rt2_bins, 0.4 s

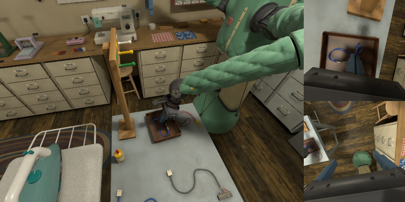R 738 52 414, 0 0 -100, 0 -100 0, 110. L 771 523 44, 34 0 -94, -1 -100 0, 2. Camera 871 926 629, -9 -68 -73, -98 18 -4

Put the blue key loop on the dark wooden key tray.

0 128 128 128 128 128 128 0 125 128 149 128 128 128 167
